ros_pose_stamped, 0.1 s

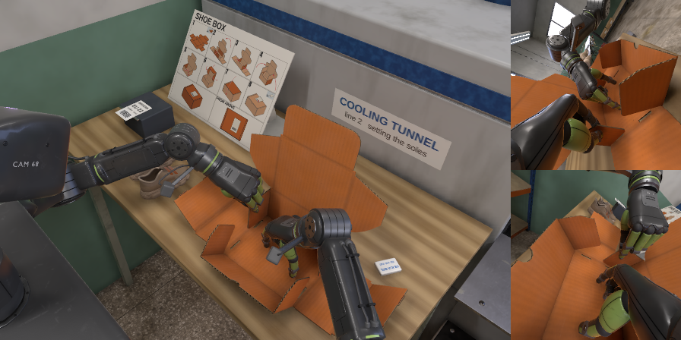R 472 2 16, -1 0 -100, 19 98 0, 53, tips 16 1 125, 16 95 126, 6 44 73, -9 40 65, -21 39 58. L 501 111 71, 41 -16 -90, -9 97 -21, 0, tips 13 -39 123, 17 -51 125, 7 -45 62, -10 -43 56, -22 -42 51. Base. Camera 49 -343 770, 53 52 -67, 70 -71 0
right_pose: {position: {x: 0.4720, y: 0.0019, z: 0.0164}, orientation: {x: -0.093, y: -0.996, z: 0.000, w: 0.004}}
right_gripper: {position: 0.0530}
right_thumb: {thumb_x: 0.0155, thumb_y: 0.0013, thumb_z: 0.1246}
right_index: {index_x: 0.0157, index_y: 0.0948, index_z: 0.1255}
right_middle: {middle_x: 0.0060, middle_y: 0.0438, middle_z: 0.0726}
right_ring: {ring_x: -0.0095, ring_y: 0.0404, ring_z: 0.0648}
right_little: {little_x: -0.0212, little_y: 0.0393, little_z: 0.0583}
left_pose: {position: {x: 0.5007, y: 0.1108, z: 0.0715}, orientation: {x: -0.068, y: 0.973, z: -0.094, w: 0.202}}
left_gripper: {position: 0.0000}
left_thumb: {thumb_x: 0.0131, thumb_y: -0.0393, thumb_z: 0.1232}
left_index: {index_x: 0.0167, index_y: -0.0507, index_z: 0.1252}
left_middle: {middle_x: 0.0066, middle_y: -0.0453, middle_z: 0.0624}
left_ring: {ring_x: -0.0101, ring_y: -0.0425, ring_z: 0.0560}
left_little: {little_x: -0.0219, little_y: -0.0417, little_z: 0.0506}
base: {forward: 0.0000, left: 0.0000, turn_left: 0.000}

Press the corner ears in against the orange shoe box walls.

right_pose: {position: {x: 0.4722, y: -0.0015, z: 0.0070}, orientation: {x: -0.094, y: -0.996, z: 0.000, w: 0.006}}
right_gripper: {position: 0.0534}
right_thumb: {thumb_x: 0.0153, thumb_y: 0.0001, thumb_z: 0.1246}
right_index: {index_x: 0.0154, index_y: 0.0936, index_z: 0.1257}
right_middle: {middle_x: 0.0060, middle_y: 0.0439, middle_z: 0.0720}
right_ring: {ring_x: -0.0095, ring_y: 0.0404, ring_z: 0.0649}
right_little: {little_x: -0.0210, little_y: 0.0393, little_z: 0.0583}
left_pose: {position: {x: 0.4998, y: 0.1111, z: 0.0627}, orientation: {x: -0.067, y: 0.974, z: -0.091, w: 0.195}}
left_gripper: {position: 0.0001}
left_thumb: {thumb_x: 0.0183, thumb_y: -0.0579, thumb_z: 0.1159}
left_index: {index_x: 0.0210, index_y: -0.0296, index_z: 0.1156}
left_middle: {middle_x: 0.0066, middle_y: -0.0453, middle_z: 0.0623}
left_ring: {ring_x: -0.0106, ring_y: -0.0420, ring_z: 0.0566}
left_little: {little_x: -0.0215, little_y: -0.0417, little_z: 0.0505}
base: {forward: 0.0001, left: 0.0001, turn_left: 0.000}
